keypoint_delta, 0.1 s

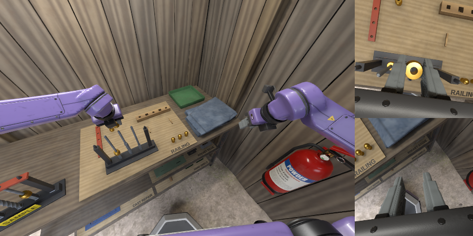R 285 369 318, -4 91 42, 100 0 8, 32. L -281 400 355, -20 90 39, 88 0 47, 28. Base. Head -5 46. Camera 684, 0 72 69, 100 0 0

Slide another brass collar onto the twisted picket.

R500500499 L510505481496500498505500503 B500500500
